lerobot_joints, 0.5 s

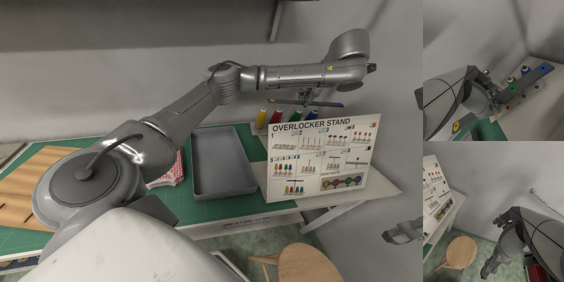R joints 134 60 -93 134 -68 102 -32, 350 -163 321, 0 0 -100, 54 -84 0, 104, tips 9 -10 133, 25 112 135, 7 113 135, -11 113 131. L joints 88 31 -65 80 53 -100 90, 786 81 251, 0 0 -100, -86 -51 0, 19, tips 15 -31 134, 26 -66 135, 7 -66 136, -11 -47 60. Torso joints 645. Base. Camera 120 51 547, 56 45 -70, 62 -78 0
{"right_j1.pos": 133.6, "right_j2.pos": 59.6, "right_j3.pos": -92.6, "right_j4.pos": 133.6, "right_j5.pos": -68.0, "right_j6.pos": 102.2, "right_j7.pos": -31.7, "right_grip.pos": 100, "right_thumb_x.pos": 8.8, "right_thumb_y.pos": -10.0, "right_thumb_z.pos": 133.1, "right_index_x.pos": 24.9, "right_index_y.pos": 112.3, "right_index_z.pos": 134.9, "right_middle_x.pos": 6.5, "right_middle_y.pos": 112.7, "right_middle_z.pos": 135.3, "right_ring_x.pos": -11.4, "right_ring_y.pos": 113.1, "right_ring_z.pos": 131.3, "left_j1.pos": 87.6, "left_j2.pos": 31.3, "left_j3.pos": -64.6, "left_j4.pos": 79.5, "left_j5.pos": 52.6, "left_j6.pos": -100.4, "left_j7.pos": 90.0, "left_grip.pos": 18, "left_thumb_x.pos": 15.4, "left_thumb_y.pos": -31.3, "left_thumb_z.pos": 134.3, "left_index_x.pos": 25.5, "left_index_y.pos": -66.2, "left_index_z.pos": 135.3, "left_middle_x.pos": 6.9, "left_middle_y.pos": -66.1, "left_middle_z.pos": 135.6, "left_ring_x.pos": -10.7, "left_ring_y.pos": -46.6, "left_ring_z.pos": 60.4, "t1.pos": 645.3, "forward.pos": 0.0, "left.pos": 0.0, "turn_left.pos": 0.0}

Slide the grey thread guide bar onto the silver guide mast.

{"right_j1.pos": 133.6, "right_j2.pos": 59.6, "right_j3.pos": -92.6, "right_j4.pos": 133.5, "right_j5.pos": -68.0, "right_j6.pos": 102.2, "right_j7.pos": -31.7, "right_grip.pos": 100, "right_thumb_x.pos": 8.8, "right_thumb_y.pos": -9.9, "right_thumb_z.pos": 133.1, "right_index_x.pos": 24.9, "right_index_y.pos": 112.2, "right_index_z.pos": 134.9, "right_middle_x.pos": 6.5, "right_middle_y.pos": 112.7, "right_middle_z.pos": 135.4, "right_ring_x.pos": -11.4, "right_ring_y.pos": 113.0, "right_ring_z.pos": 131.4, "left_j1.pos": 95.0, "left_j2.pos": 24.7, "left_j3.pos": -66.1, "left_j4.pos": 51.3, "left_j5.pos": 53.9, "left_j6.pos": -92.1, "left_j7.pos": 76.0, "left_grip.pos": 4, "left_thumb_x.pos": 15.4, "left_thumb_y.pos": -51.3, "left_thumb_z.pos": 128.3, "left_index_x.pos": 23.6, "left_index_y.pos": -56.7, "left_index_z.pos": 132.2, "left_middle_x.pos": 6.4, "left_middle_y.pos": -55.6, "left_middle_z.pos": 130.6, "left_ring_x.pos": -10.7, "left_ring_y.pos": -45.9, "left_ring_z.pos": 60.8, "t1.pos": 645.2, "forward.pos": -0.1, "left.pos": 0.0, "turn_left.pos": 0.0}
